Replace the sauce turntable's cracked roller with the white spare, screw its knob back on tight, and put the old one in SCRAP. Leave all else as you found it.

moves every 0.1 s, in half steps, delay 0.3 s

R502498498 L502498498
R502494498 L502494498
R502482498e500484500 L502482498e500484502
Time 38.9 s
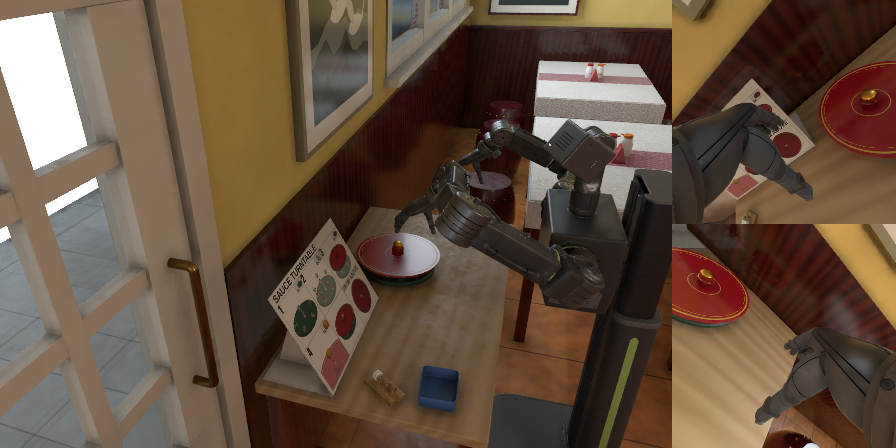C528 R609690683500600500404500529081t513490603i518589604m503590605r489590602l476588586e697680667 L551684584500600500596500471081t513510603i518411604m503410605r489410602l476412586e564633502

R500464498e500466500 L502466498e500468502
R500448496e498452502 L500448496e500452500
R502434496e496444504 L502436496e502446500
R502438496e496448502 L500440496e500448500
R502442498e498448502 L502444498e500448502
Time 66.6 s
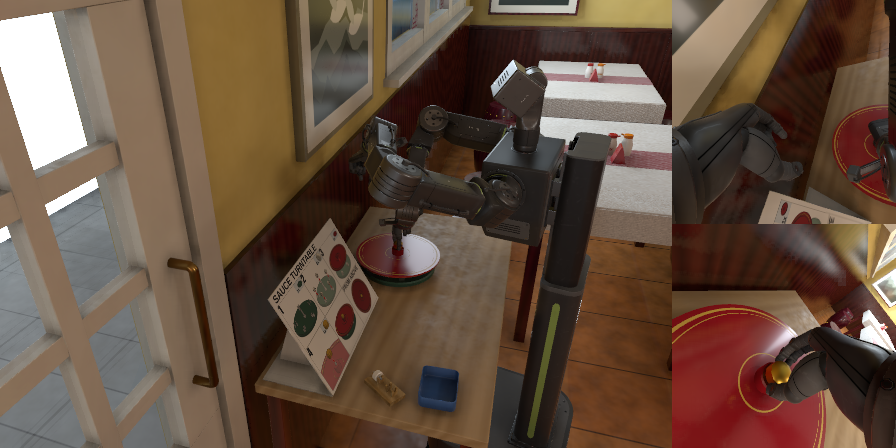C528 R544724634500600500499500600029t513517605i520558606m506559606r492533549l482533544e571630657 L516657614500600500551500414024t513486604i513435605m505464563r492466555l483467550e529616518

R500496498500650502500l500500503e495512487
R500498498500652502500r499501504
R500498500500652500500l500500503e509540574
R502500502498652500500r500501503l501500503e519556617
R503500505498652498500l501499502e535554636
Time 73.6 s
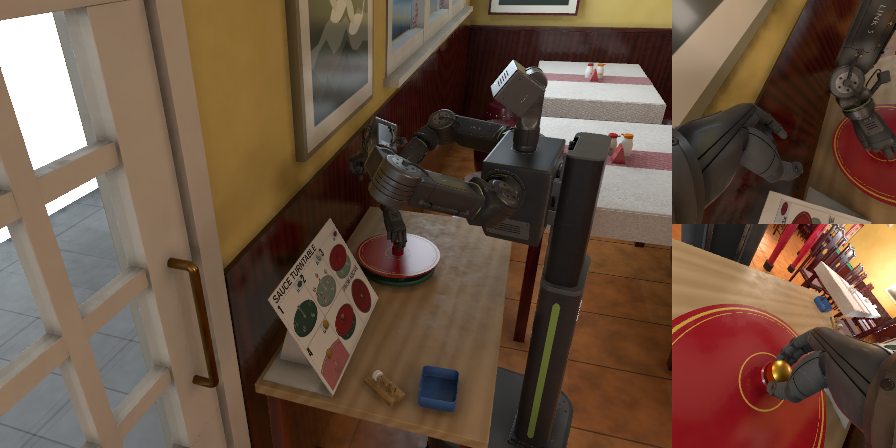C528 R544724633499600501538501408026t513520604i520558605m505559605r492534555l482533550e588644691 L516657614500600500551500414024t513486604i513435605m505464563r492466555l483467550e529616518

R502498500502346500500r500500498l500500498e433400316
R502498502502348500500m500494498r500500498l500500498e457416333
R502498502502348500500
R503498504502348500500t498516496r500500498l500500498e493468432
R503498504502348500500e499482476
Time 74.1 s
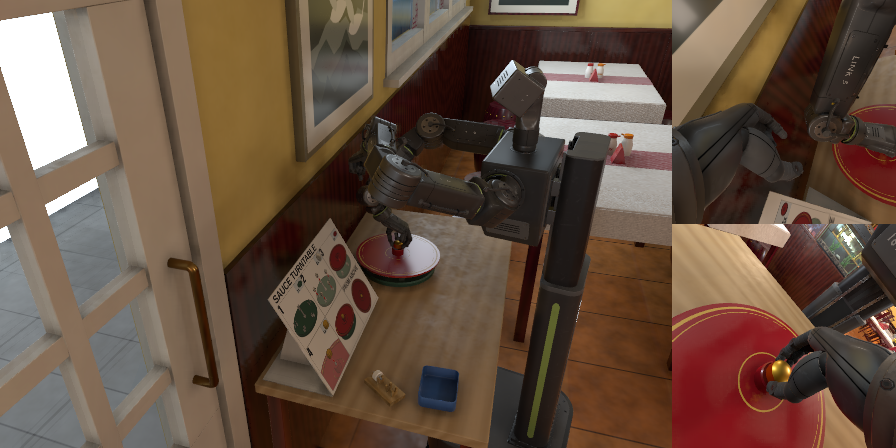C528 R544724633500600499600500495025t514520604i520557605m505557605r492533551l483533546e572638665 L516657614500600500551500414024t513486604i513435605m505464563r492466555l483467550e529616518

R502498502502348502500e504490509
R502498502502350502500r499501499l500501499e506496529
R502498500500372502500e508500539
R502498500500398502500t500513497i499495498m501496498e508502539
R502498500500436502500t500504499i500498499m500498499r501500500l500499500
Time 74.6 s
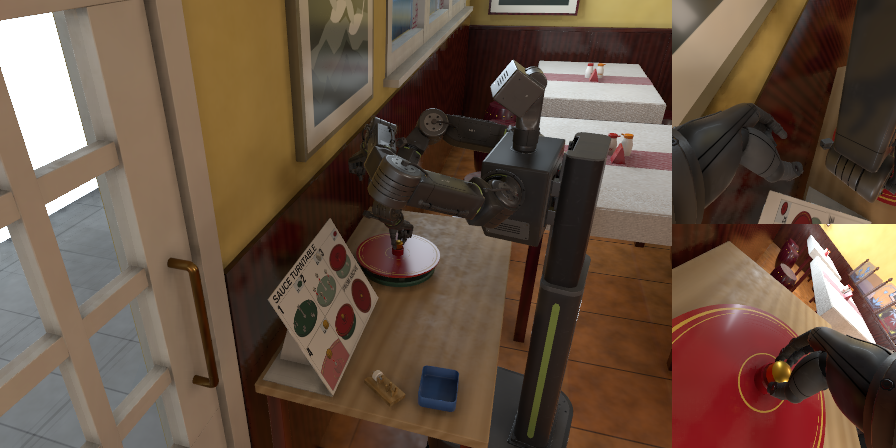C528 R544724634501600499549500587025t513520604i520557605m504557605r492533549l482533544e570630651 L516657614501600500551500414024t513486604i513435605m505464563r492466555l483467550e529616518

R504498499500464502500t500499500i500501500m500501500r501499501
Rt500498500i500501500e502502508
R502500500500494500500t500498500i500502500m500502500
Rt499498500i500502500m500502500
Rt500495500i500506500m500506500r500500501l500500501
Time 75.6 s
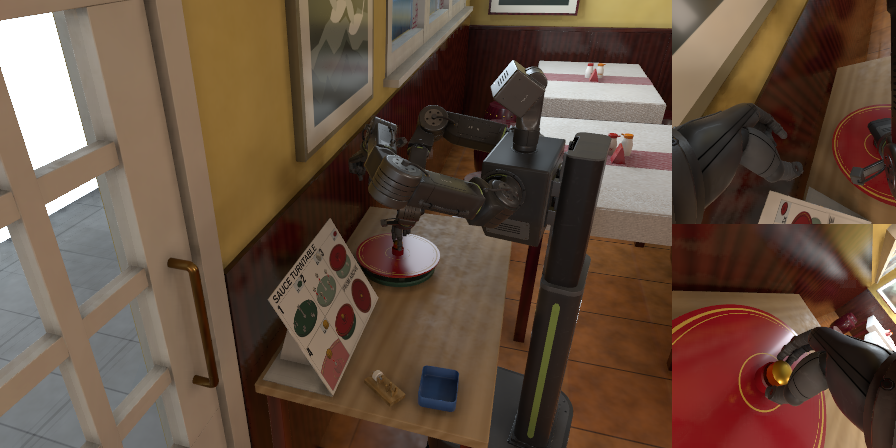C528 R544724633500600500491500600038t513514605i520564605m505565605r492533550l482533546e572630658 L516657614500600500551500414024t513486604i513435605m505464563r492466555l483467550e529616518

R502498502500580500500r500500502e491502463
R502498500500614500500e491502455
R502498500500638500500e491504457
R502496498500648500500e494508471
R500496498500650502500e495518497
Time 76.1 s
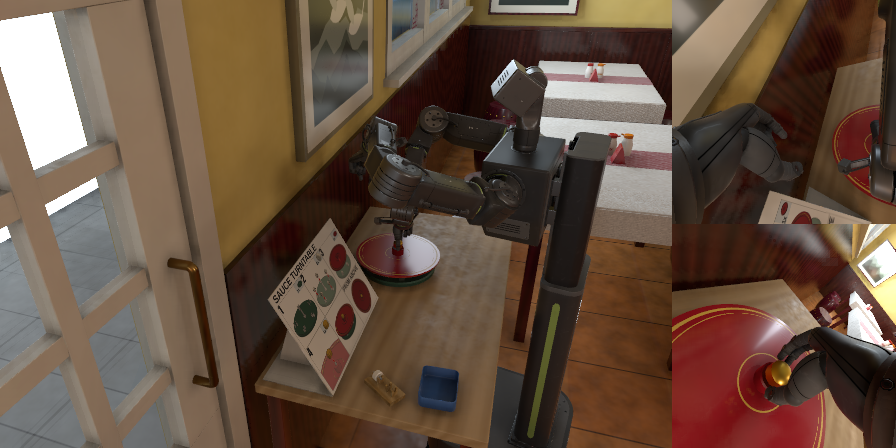C528 R544724634500600500521500598039t513513605i520565605m506565605r492534555l482533550e571629655 L516657614500600500551500414024t513486604i513435605m505464563r492466555l483467550e529616518

R500498498498650502500
R500498500498652500500e510540580
R502500502498652498500e524558622
R503500504498652498500e540558641
R503500505498652498500e558550646
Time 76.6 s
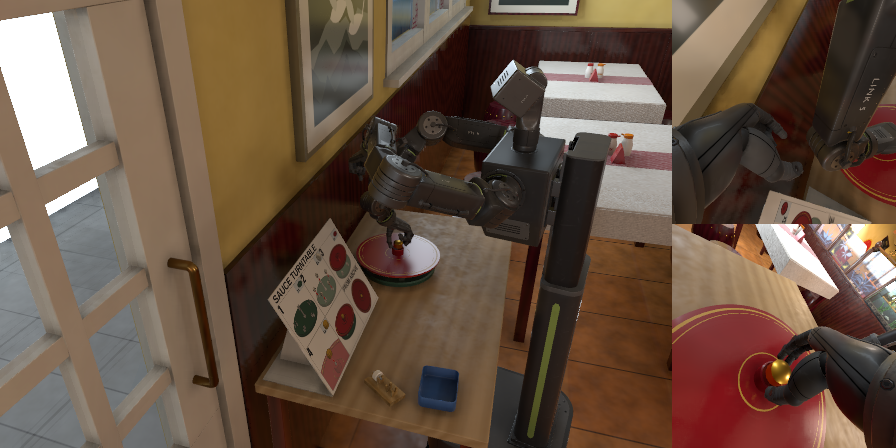C528 R544724633499600500596501527039t513513605i520565605m506565605r492534555l482533550e570631651 L516657614500600500551500414024t513486604i513435605m505464563r492466555l483467550e529616518

R505498503498652500500e574548644
R505498503498652500500e583530632
R502496502498652500500
R502496502498652500500
R502496500496636501500
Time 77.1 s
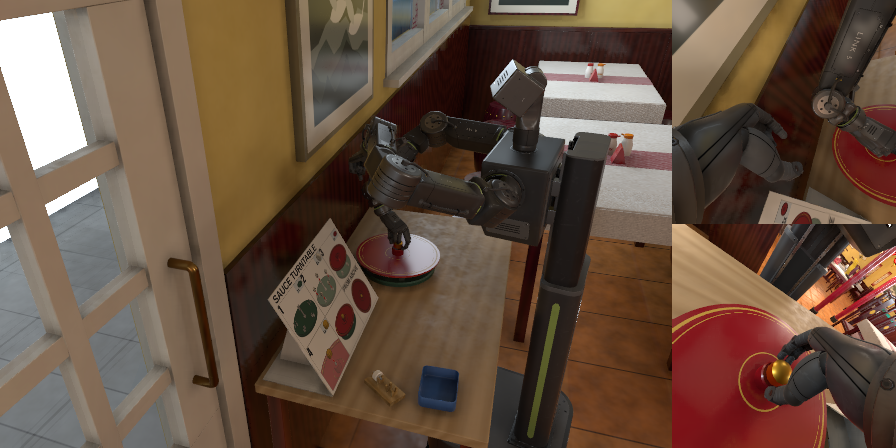C528 R544724633500600501567501425039t513513605i520565605m506565605r492534555l482533550e578641678 L516657614500600500551500414024t513486604i513435605m505464563r492466555l483467550e529616518

R504496499496610503500t500501500i500499500m500499500
R504496501496574503500t500505500i500495500m500495500
R504496499498542502500
R502498500498504500500t500505500i500495500m500495500
R502498500498468500500t500504500i500495500m500495500
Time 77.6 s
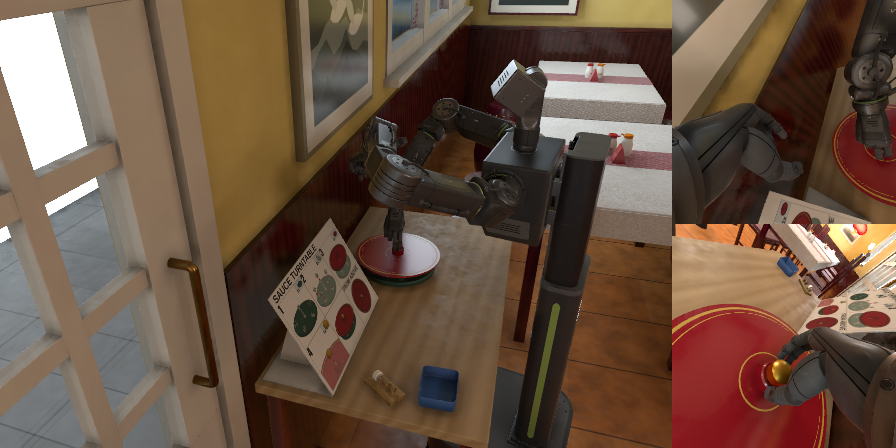C528 R544724633500600501475501403038t513513605i520565605m506564605r492534555l482533550e591634693 L516657614500600500551500414024t513486604i513435605m505464563r492466555l483467550e529616518

R502500502500430500500t500504500i500495500m500495500
R502500502500398500500t499499500i500495500m500498500
R502500502500376500500t499505499i499498499m500498499
R502500502500368500500t500511497i499495498m500495498r500500498l501500498
R502500502500364500500t501517495i499492497m500492497
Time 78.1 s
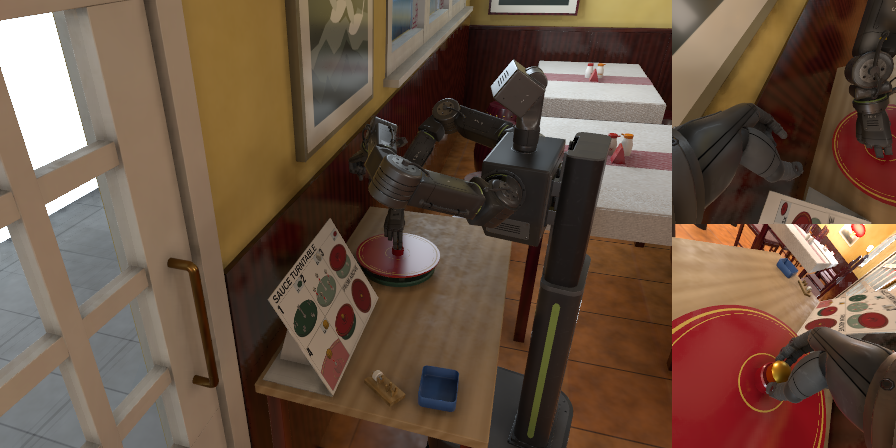C528 R544724633500600500488500401027t514518605i520558606m506558606r492534555l482533550e591635694 L516657614500600500551500414024t513486604i513435605m505464563r492466555l483467550e529616518

R502498502500364500500t501516496i499491498r500500497
R504498499500364500500i499490498m499491497l501500498e434492395
R504498497500364500500r500500498e430442361
R504498499502364500500r500500498l500500498e437412337
R502498502502366500500m500494498r500500498l500500498e454420340
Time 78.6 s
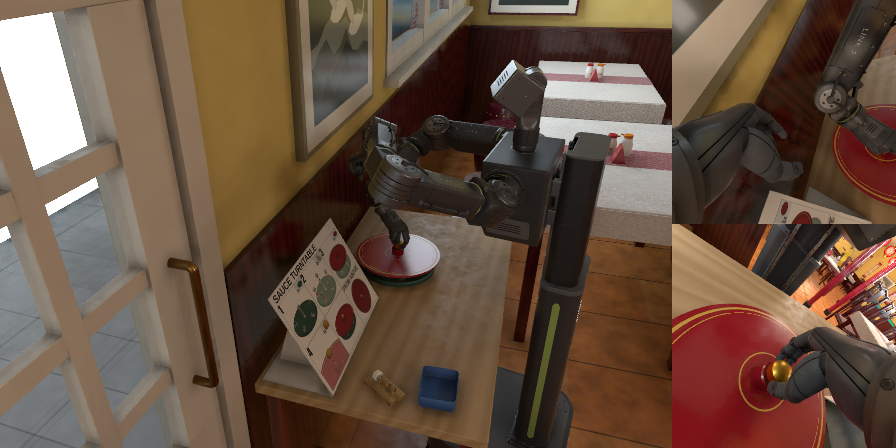C528 R544724633499600500576500435025t513520604i520558605m505558605r492534553l482533548e581646684 L516657614500600500551500414024t513486604i513435605m505464563r492466555l483467550e529616518

R502496502502366500500
R503494504502366500500t499516496r500500498l500501498
R503494504502364500500e498474458
R503494504502364502500e502482491
R502494502500364502500t499516496r500501499l500501499e505488515
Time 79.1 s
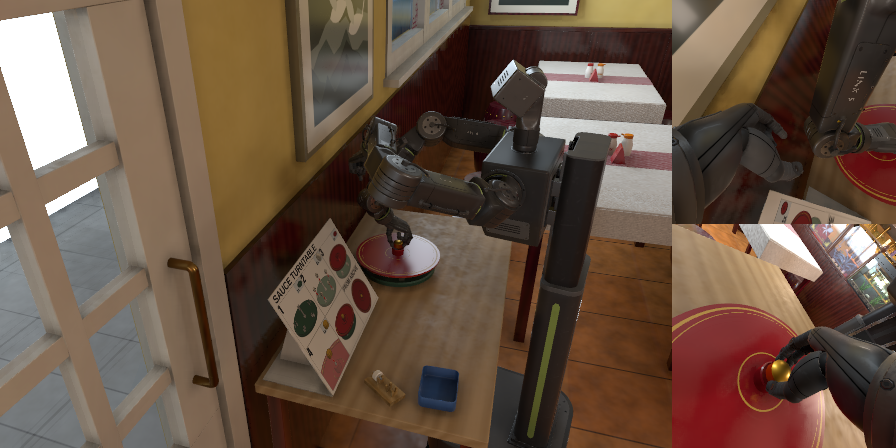C528 R544724633500600499596500528025t515520604i520558605m504556605r492534550l482533545e570633655 L516657613500600500551500414024t513486604i513435605m505464563r492466555l483467550e529616518

R502496500500364502500e509490533
R502496500500380502500e508498539
R504496497500402502500e508502541
R504496497498436502500t501516496i498492498r500501499
R504496497498466502500
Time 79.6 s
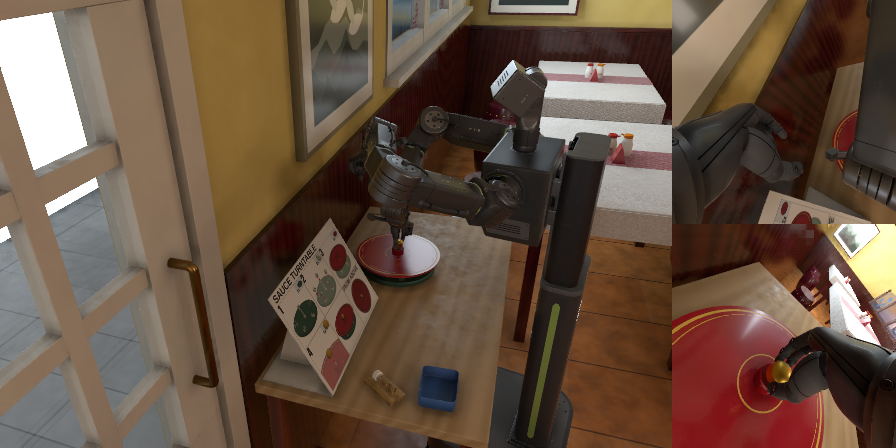C528 R544723634501600500528500596025t512519604i520557605m505557605r492534548l482535543e571629652 L516657614501600500551500414024t513486604i513435605m505464563r492466555l483467550e529616518

R502494500
R502492500
R504486501
R504482501
R502482502
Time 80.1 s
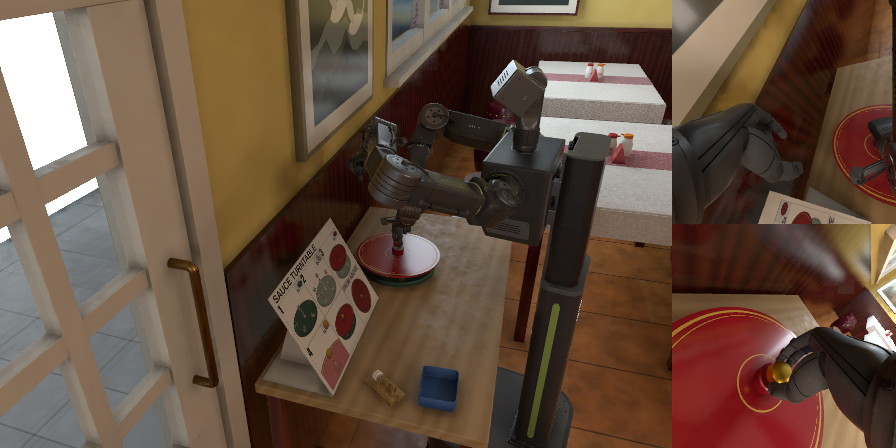C528 R544722633500600500491500600025t512520604i520557605m505557605r492535547l482535543e572628658 L516657614500600500551500414024t513486604i513435605m505464563r492466555l483467550e529616518

hold
hold
hold
R504498507500502500500
R502498520500506500500
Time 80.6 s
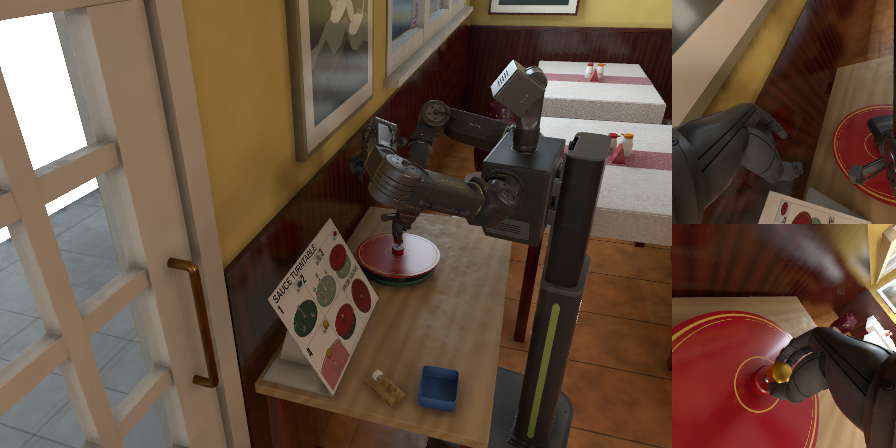C528 R544720633500600500491500600025t512520604i520557605m505557605r492535547l482535543e573626658 L516657614500600500551500414024t513486604i513435605m505464563r492466555l483467550e529616518

R502498542500512500500
R501500565500520500500
R500502594500528500500
R499504616500534500500t502516496r499501499e524496558
R498504631500538500500e527490556
R499504639500542500500e530496559
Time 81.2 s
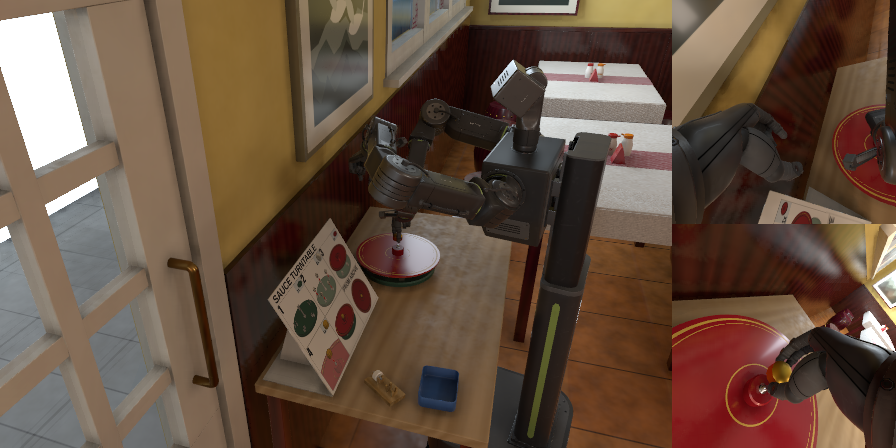C528 R544720639500600500497500600025t512520604i520557605m505557605r492535547l482535543e574626662 L516657614500600500551500414024t513486604i513435605m505464563r492466555l483467550e529616518

R499508639500544500500e528510560
R500516633502544500500e526524558
R500534612502536500500e518546551
R501550587502524500500
R501568555502514502500
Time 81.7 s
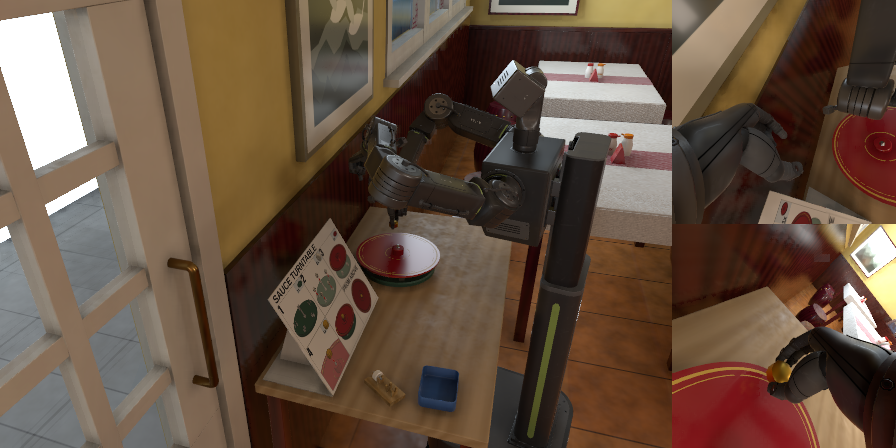C528 R543721666500600499525501597025t513520604i520557605m505557605r491536547l482535543e580625676 L516657614500600500551500414024t513486604i513435605m505464563r492466555l483467550e529616518

R502580528
R502580510
R502572502e491564496
R502552500e496556501
R502536498t501512497i499493498m501495498e501540504
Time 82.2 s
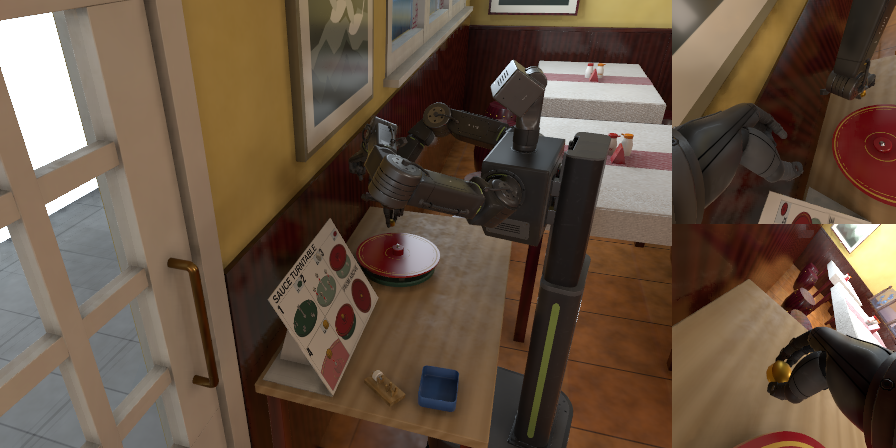C528 R542732684500600500543500590025t513520604i520557605m505557605r491536547l482535543e581636683 L516657614500600500551500414024t513486604i513435605m505464563r492466555l483467550e529616518

R502518500t500504499i500498499m500498499e503528504
R504508499t500499500i500501500m500501500e503512504
Rt500499500i500501500m499501500
Rt500498500i500502500m500502500
Rt500498500i500502500m500502500
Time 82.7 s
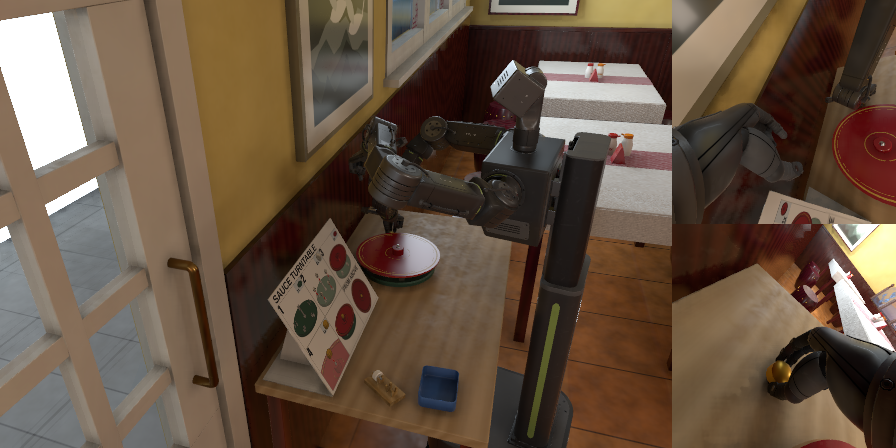C528 R542744684500600500543500591026t513519604i520558605m505557605r491536547l482535543e581647683 L516657614500600500551500414024t513486604i513435605m505464563r492466555l483467550e529616518

Rt500494500i500506500m500506500r500499501l500500501
Rt500490500i500509500m500509500l500499503
Rt500489500r500498505
Rt500493500m501505500r500499504l501499504
Rt500499500l501499503
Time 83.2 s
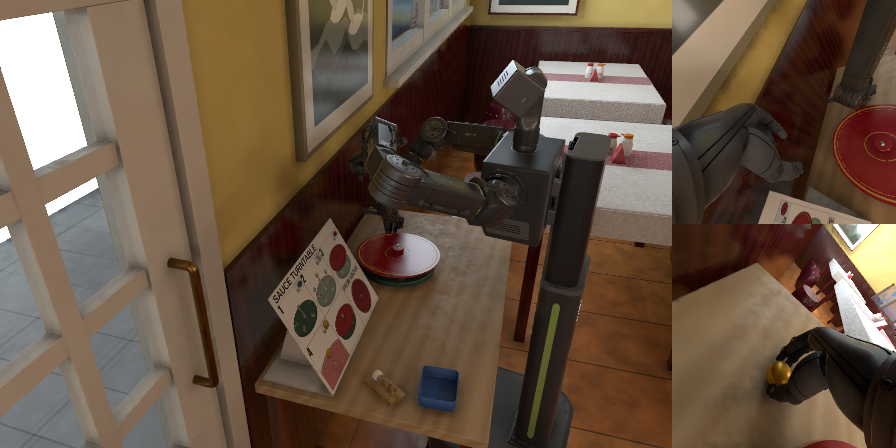C528 R542744684500600500542500591032t513516604i520561605m504561605r491536547l482535543e581647683 L516657614500600500551500414024t513486604i513435605m505464563r492466555l483467550e529617518

Rt500503500r500500502l501499503
hold
Rm500501500r500500502
Rl500500501
Rr500500502
hold
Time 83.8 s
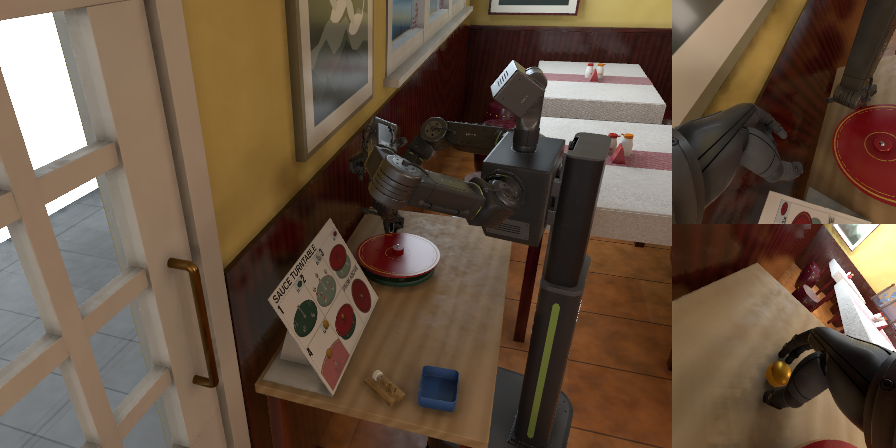C528 R542744684500600500542500591047t513509604i520569605m505568605r491534553l482533549e581647683 L516657614500600500551500414024t513486604i513435605m505464563r492466555l483467550e529617518

hold
R502486500r500500501
R502472500
R502446498
R501424494t500497500i500503500m500503500
R502412477t500495500i500505500m500505500
R504412456m500504500e502436489
R505426424e487440464
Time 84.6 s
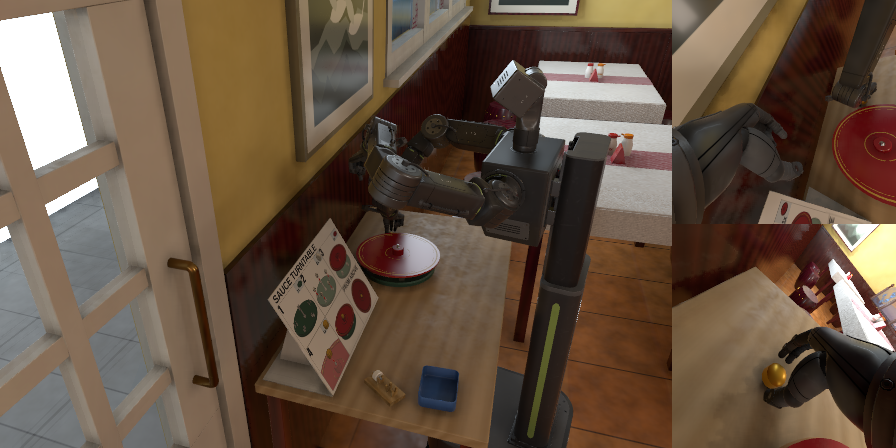C528 R542740684500600501542500591047t513510604i520569605m505569605r491534555l482533550e581644684 L516657614500600500551500414024t513486604i513435605m505464563r492466555l483467550e529617518

R505444393498502498500t500499500e471448438
R505466371e462464420
R507480360500504498500e457476405
R506488358e457486398
R507492362500504498500e463492397
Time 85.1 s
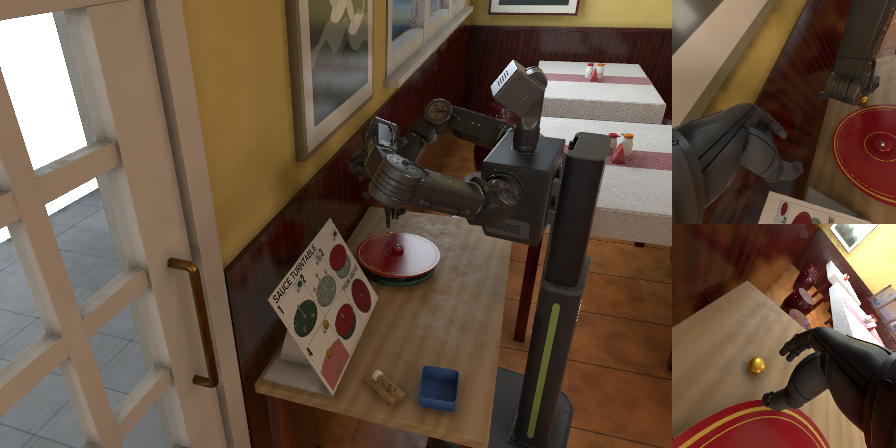C528 R543723673499600500543500591056t513505604i520573605m505573605r491534555l482533550e581630680 L516657614500600500551500414024t513486604i513435605m505464563r492466555l483467550e529616518

R506494376e471496404
R506494397e480498420
R506496427498502500500e488496441
R505498454
R504498477
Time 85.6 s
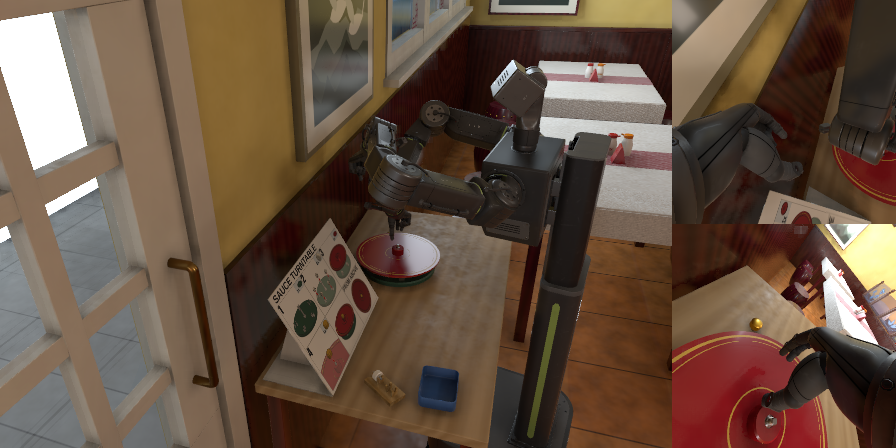C528 R543720644500600501545499589056t513505604i520574605m505573605r491534555l482533550e573626659 L516657614501600500551500414024t513486604i513435605m505464563r492466555l483467550e529616518

hold
hold
hold
R502510502t500503500i500497500m500497500
R502522502i500498500m500499500
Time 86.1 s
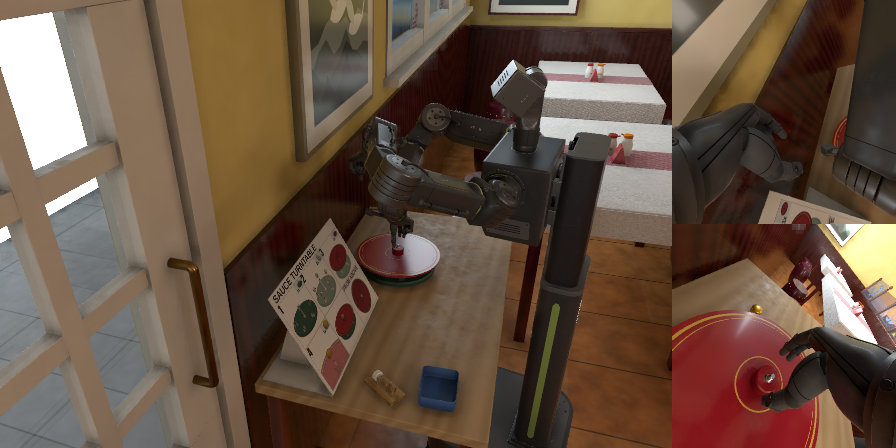C528 R544720633500600500546500589056t513505604i520574605m505573605r491534555l482533550e571626651 L516657614500600500551500414024t513486604i513435605m505464563r492466555l483467550e529616518

R502538502t500511500i500495500m500495500r500500499l500500499e491540504
R502546500t500504500i500496500r500499500l501500500e491546506
R502544500t500504500i500495500m500495500r500499500e491548504
R502534500t500503500i500495500m500495500r500500501l500500501e495536503
R504520501i500495500m500495500
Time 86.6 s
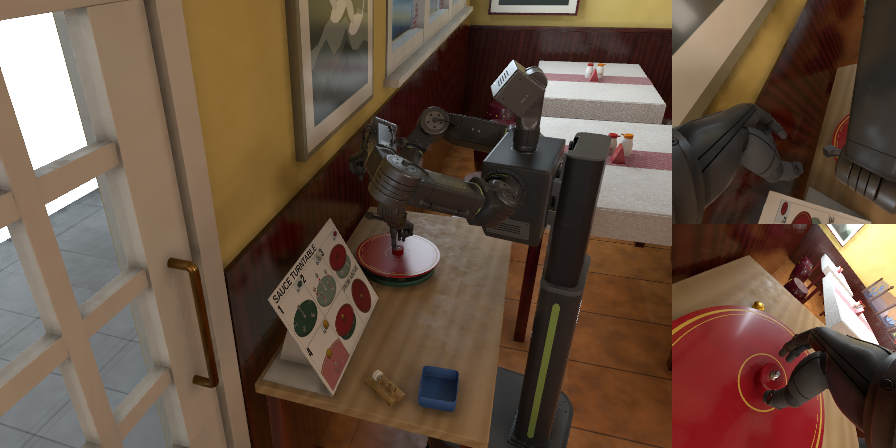C528 R544724633500600500546500589047t513511605i520570605m505570605r491534555l482533549e570628651 L516657614500600500551500414024t513486604i513435605m505464563r492466555l483467550e529616518

R504508501t500504500i500495500m500495500
Rt500504500i500495500m500495500
Rt500504500i500498500m500495500
Rt500502500m500499500
Rt501511498i499495499m500496499r500500498l501500499
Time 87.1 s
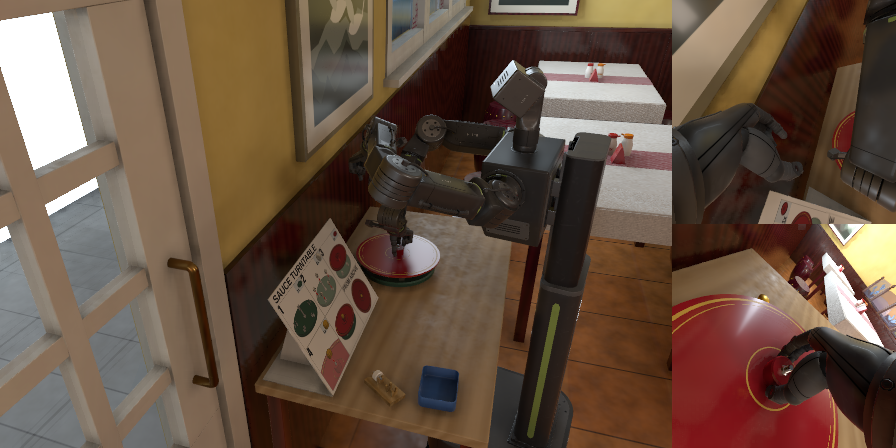C528 R544730633500600500546500589035t513515605i520563605m505563605r491534556l482533550e569635652 L516657614500600500551500414024t513486604i513435605m505464563r492466555l483467550e529616518

Rt501519495i499491498m500492497l501500498
Rt502523494i499489498m500490497r500500497
R502494502t501521494l501500498
R502482502t501522494i498488497m499488496r500500498l501500498
R502466502r500500498e504472497
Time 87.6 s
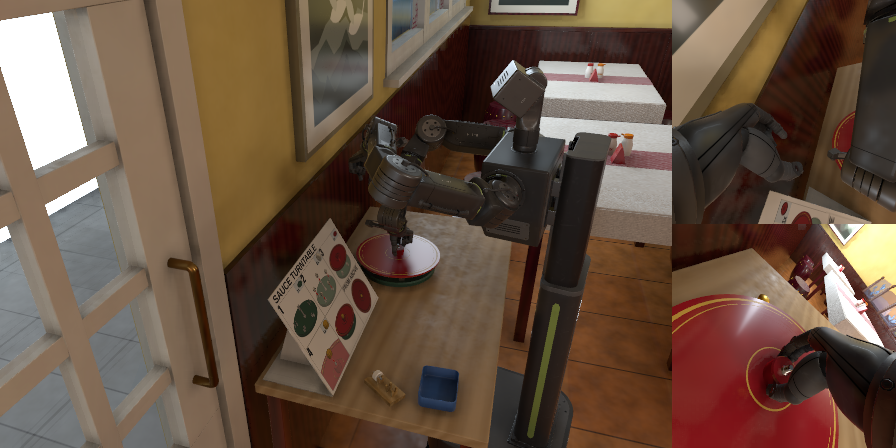C528 R544730633500600500546500589032t513517604i520562605m505561605r492534554l482533549e569635652 L516657614500600500551500414024t513486604i513435605m505464563r492466555l483467550e529616518

R502446500t502522494r500500498l500500498e509450494
R502434502e513440493
R505426503r500500498l500500498e516438497
R507428517e518442509
R513446544e522456536
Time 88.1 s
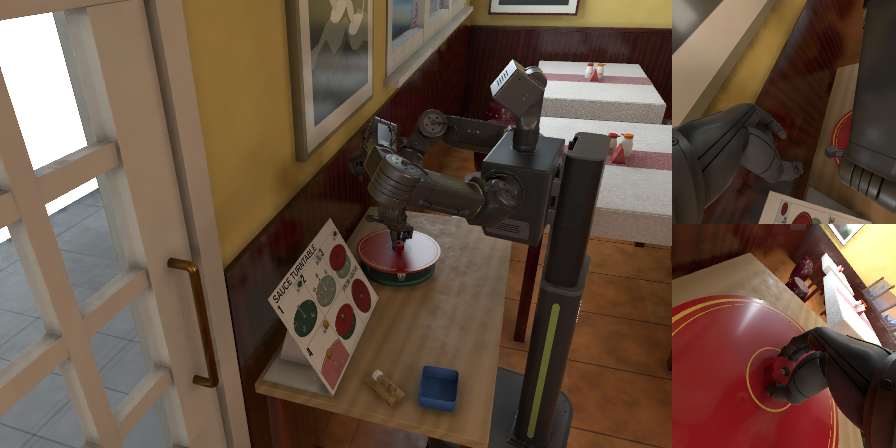C528 R544724633500600500546500589031t513517604i520561605m504561605r492533551l483533546e570631651 L516657614500600500551500414024t513486604i513435605m505464563r492466555l483467550e529616518

R518466578r500501498l500501499e525472564
R523484604e530488588
R528496619
R530504622
R530510622t501523494i499489498r500501499l500501499e537490572
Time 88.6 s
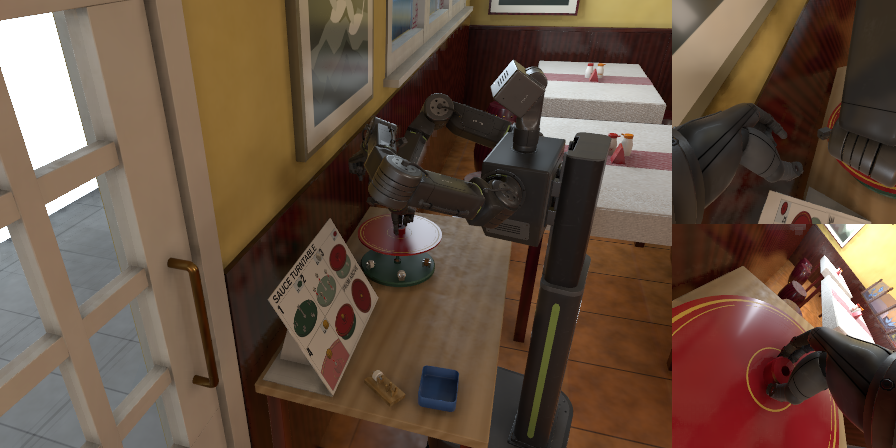C528 R546713642500600500545500589031t513517604i520561605m504561605r492534549l482533544e574619656 L516657614501600500551500414024t513486604i513435605m505464563r492466555l483467550e529616518

R530516622e536496566
R530522622e535502562
R530528622e536514566
R530532622e541530575
R528536621m501489496r499501499e547544582
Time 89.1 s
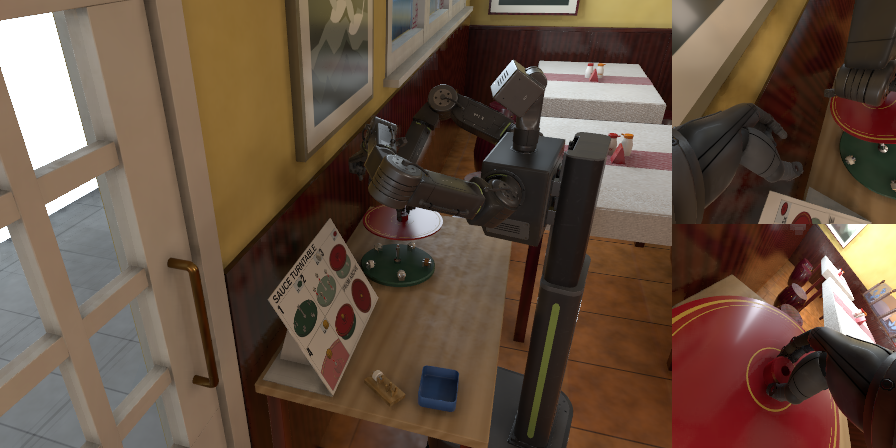C528 R551715668500600499545501589031t513517605i520561605m504561605r492535548l482535543e582617674 L516657614500600500551500414024t513486604i513435605m505464563r492466555l483467550e529616518

R530540618e554556585
R528544619e554556577
R529544615e552558567
R527542605e545556554
R522536589e539546541
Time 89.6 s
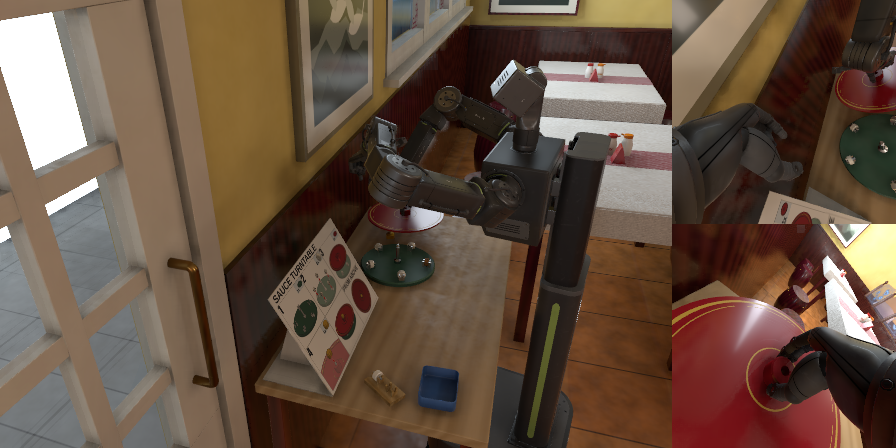C528 R557723693501600499545501589031t512517605i520561605m505561605r491536547l482535543e592623691 L516657614500600500551500414024t513486604i513435605m505464563r492466555l483467550e529616518

R517526566e525532526
R511516543e515522515
hold
hold
hold
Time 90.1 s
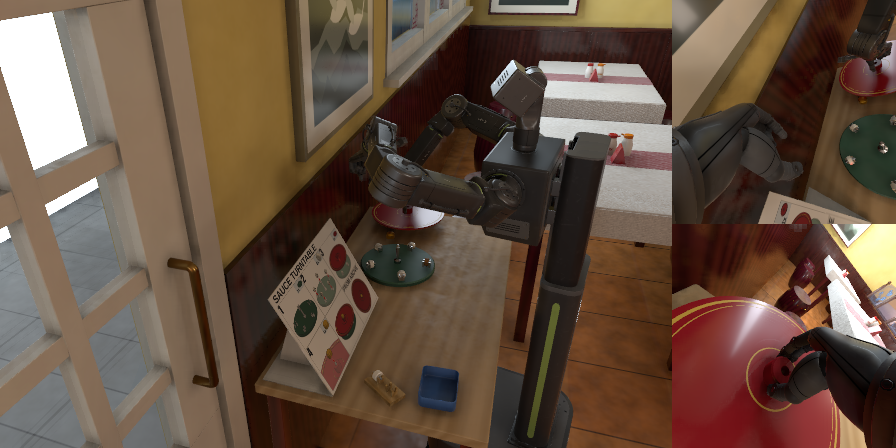C528 R561732713501600499546500589031t512517605i520561605m505561605r491536547l482535543e601634702 L516657614500600500551500414024t513486604i513435605m505464563r492466555l483467550e529616518

R502496500
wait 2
L502504500498502500500
L505524505496506503500
L509558515491514504500
L519598525487522507500e468540543
L533636532485534507500e458564555
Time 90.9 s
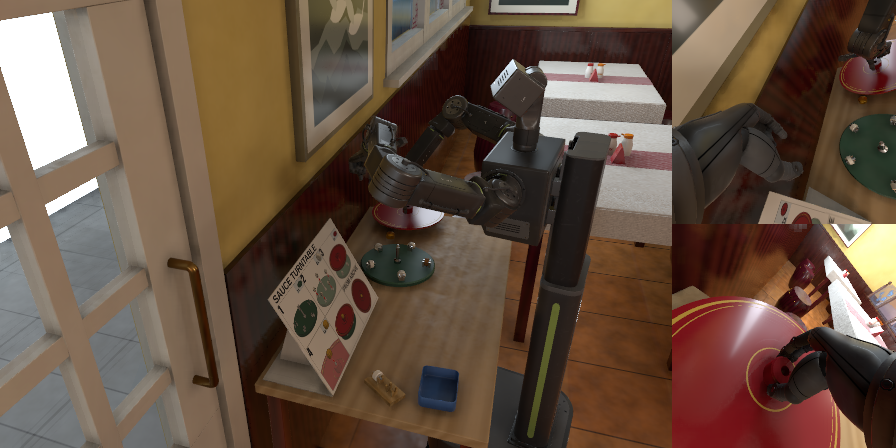C528 R561733715500600500546500589031t512517605i520561605m505561605r491536547l482535543e602635703 L516657614500600500551500414024t513486604i513435605m505464563r492466555l483467550e529616518

L554666536485544505500e453586562
L583684537486554503500e454604568
L613690533492560500500e461622569
Re498500498 L638682528499562496500e472636565
L657662520507562493500e487642556
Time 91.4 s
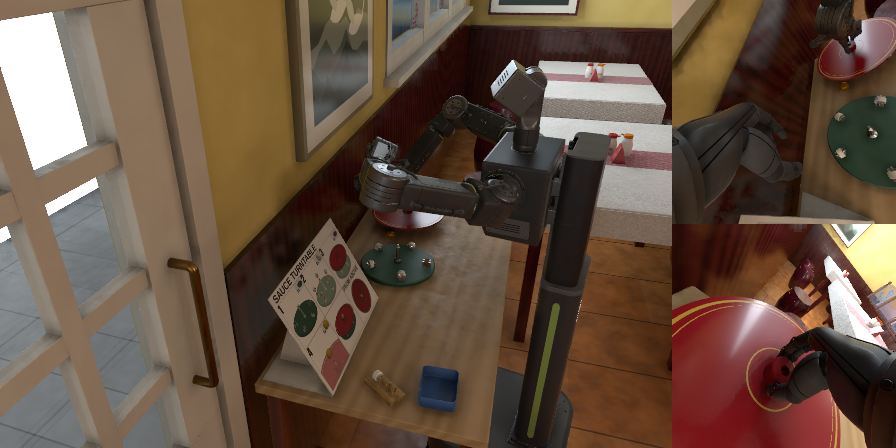C528 R561733715500600500546500589031t512517605i520561605m505561605r491536547l482535543e602635703 L520679619496599491535493406024t513486604i513435605m505464563r492466555l483467550e522625526

L664634512512558487500e498636543
L655602508516550487500e509622535
L631572502516538487500e515602524
L598544501512526489500e515576515
L559522498509514492500e509542504
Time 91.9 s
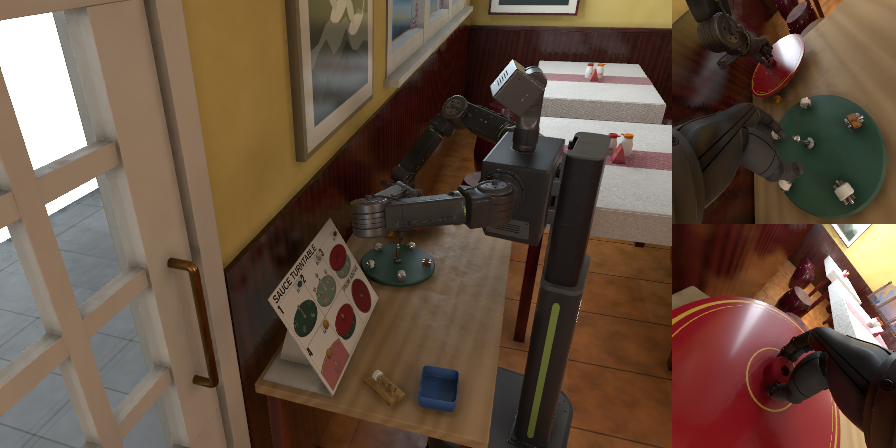C528 R561733715500600500546500589031t512517605i520561605m505561605r491536547l482535543e602635703 L548716625494599491491491401024t513486604i513435605m505464563r492466555l483467550e517652540

Le504516501
Rt503523493 L510502498
hold
hold
hold
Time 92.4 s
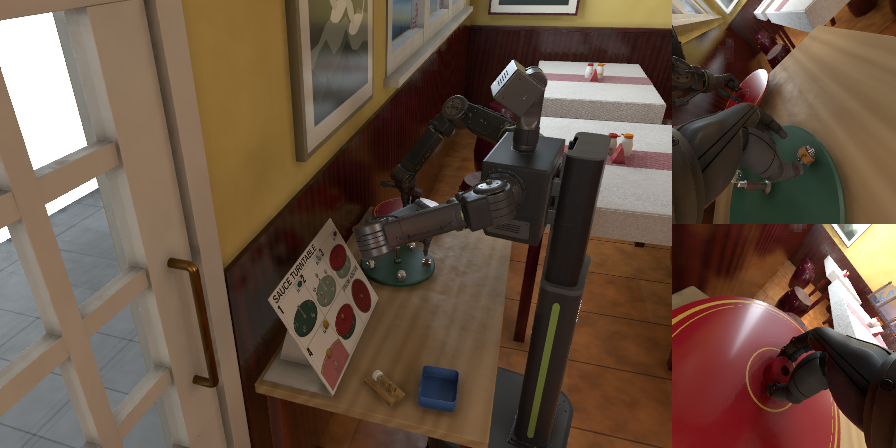C528 R561733715500600500546500589031t512517605i520561605m505561605r491536547l482535543e602635703 L567726626500600500472500404024t513486604i513435605m505464563r492466555l483467550e519667543

L502514498
L502530498
L502546498500502502500
L502552500
L502548498
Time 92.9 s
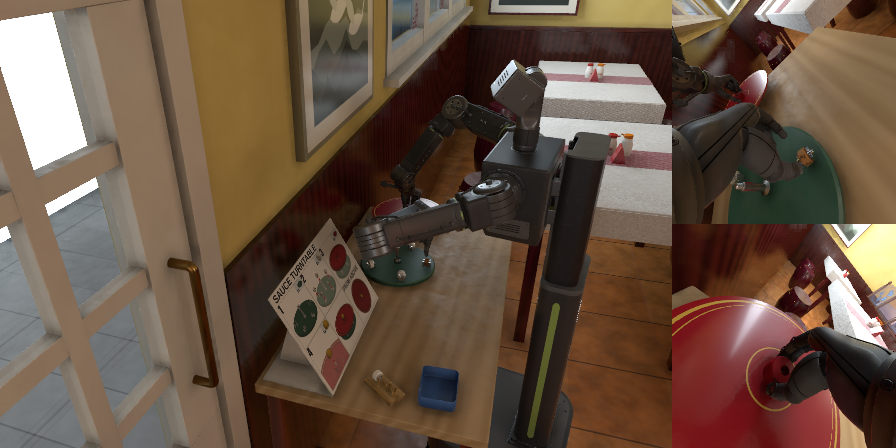C528 R561733715500600500546500589031t513518605i520561605m505561605r491536547l482535543e602635703 L567726626500600500472500404024t513486604i513435605m505464563r492466555l483467550e519667543

L502536498500500500500t500497500i500502500
L502520498t500494500i500504500
hold
Lt500495500i500504500
Rt501522493i498488497 Lt499496500i499503500
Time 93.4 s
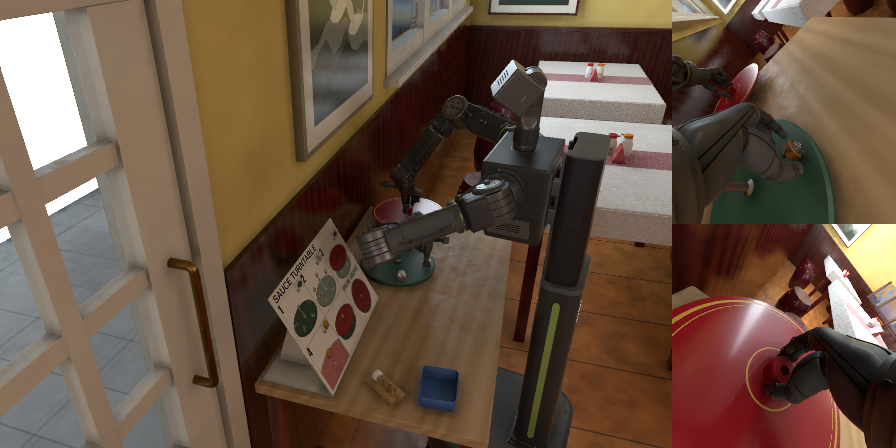C528 R561733715500600500546500589031t513518605i520561605m505561605r491536547l482535543e602635703 L567736626500600500472500404024t513486604i513435605m505464563r492466555l483467550e521673543

Lt499496500i499504500
Lt500496500i500504500
Lt500501500i500504500
Li500502500
Lt500495499i500503499m500500499l500500499
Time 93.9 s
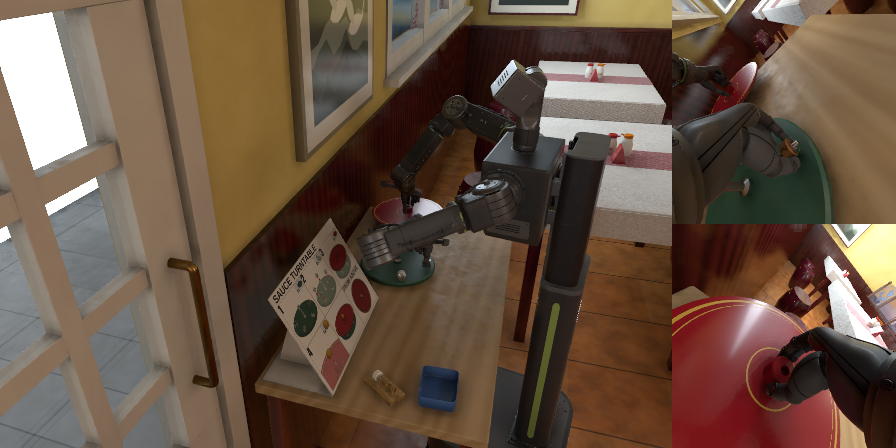C528 R561733715500600500546500589031t513517604i520561605m505561605r491536547l482535543e602635703 L567737626500600500472500404014t513479605i513441605m505464562r492466555l483467550e521674543

Lt501490498i501506499m500500497r500500498l500500498
Lt501491498
Li501507498m500500497r500500497l500500498
Li501507498m500500497l500500498
Lr500500498
Lm500500497r500500498l501500498
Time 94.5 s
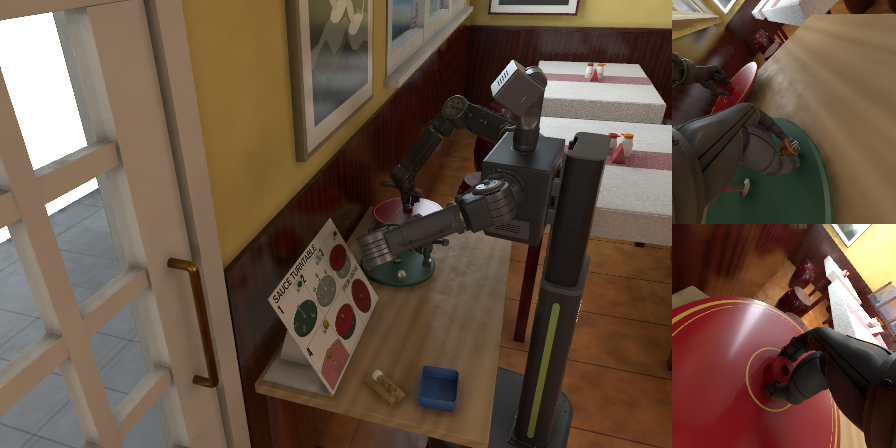C528 R561733715500600500546500589031t513517604i520561605m505561605r491536547l482535543e602635703 L567737626500600500472500404011t513477604i513443605m505464559r492467553l482467548e521674543

hold
L500492498m500500498r500500498l501499498
L500480498
L499460496
L500438490m500499499r500499499l500499499
L493436465
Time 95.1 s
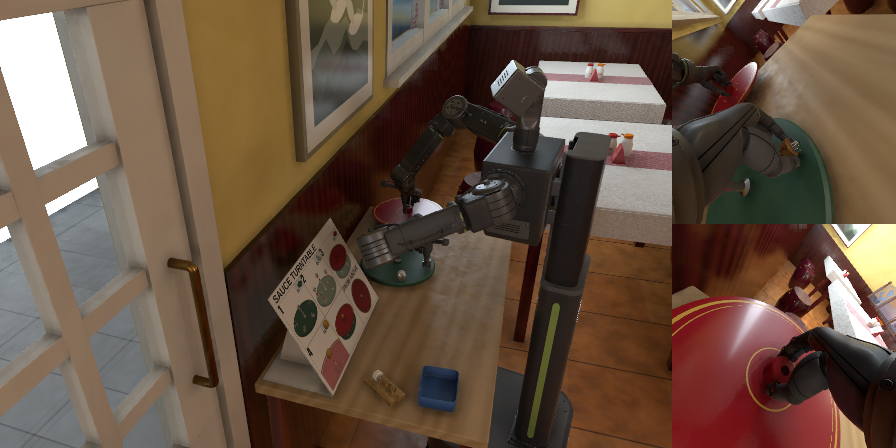C528 R561733715500600500546500589031t513517604i520561605m505561605r491536547l482535543e602635703 L567737626500600500472500404011t513477604i513443605m505464555r492467550l483467545e521674543

L480454429
L469478394
L463496375r500499499e527454358
L463506365e543450349
L461510365e560450349
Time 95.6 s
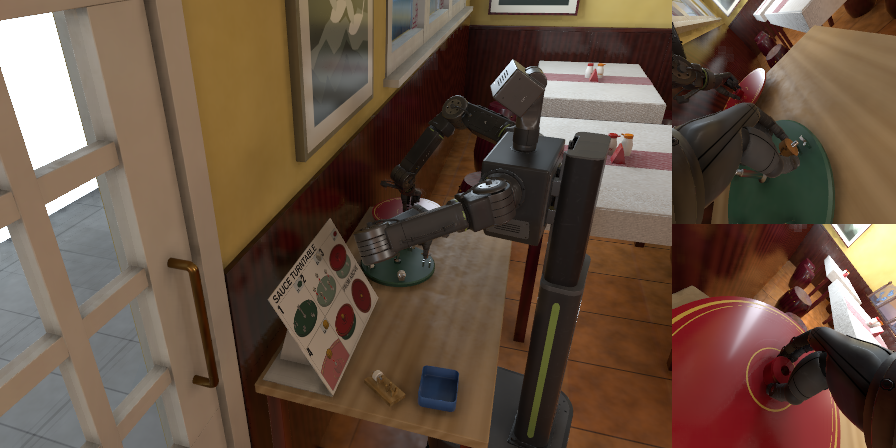C528 R561733715500600500546500589031t513517604i520561605m505561605r491536547l482535543e602635703 L565726619500600500472500404012t513477604i513443605m505463554r492466549l482465544e520667537

L461512365e575450357
L464514369
L469526384
L476544411
L484560442
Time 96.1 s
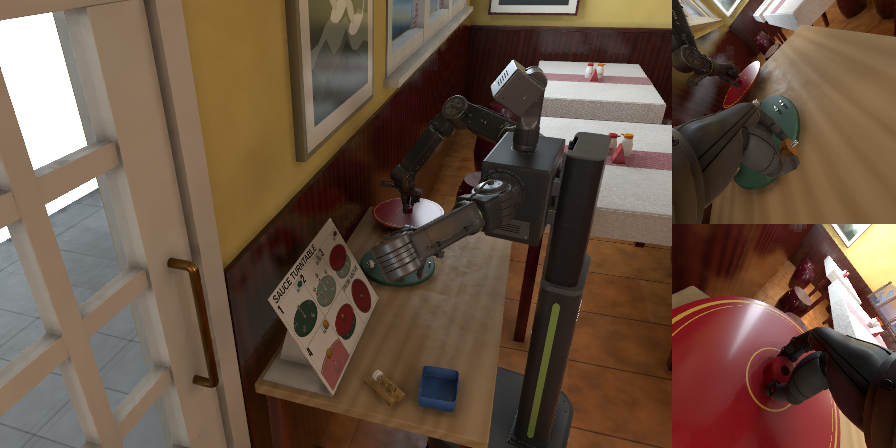C528 R561733715500600500546500589031t513517604i520561605m505561605r491536547l482535543e602635703 L556728591500600500472500404012t513477604i513443605m505463554r492465548l482465544e530657505

L492564471
Rt500522494 L498556488
L501542496
L502526498t500497499i500503499
Lt500501500i500501500
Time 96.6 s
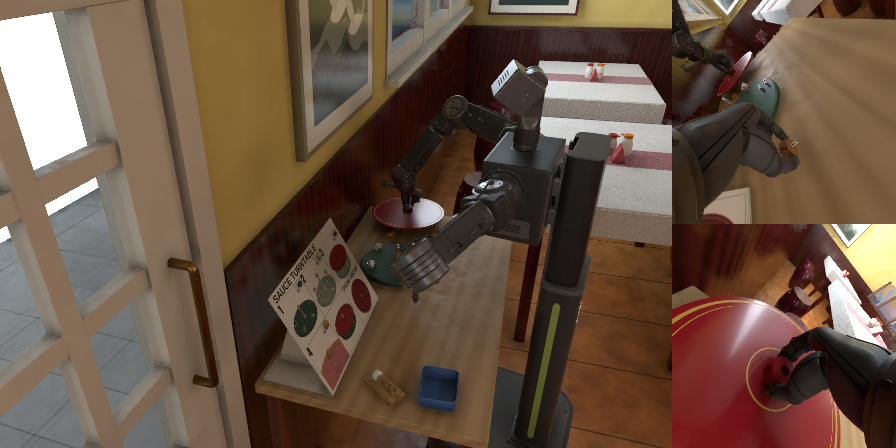C528 R561733715500600500546500589031t513517604i520561605m505561605r491536547l482535543e602635703 L552738577500600500472500404012t513477604i513443605m505463554r492465548l482465544e541654492

Li500499500
Lt500501500i500498500
Lt500502500i500497500
Lt500503500i500497500
Rt503523493i499489497 Lt500506500i500495500m500501503r500500502l500501502
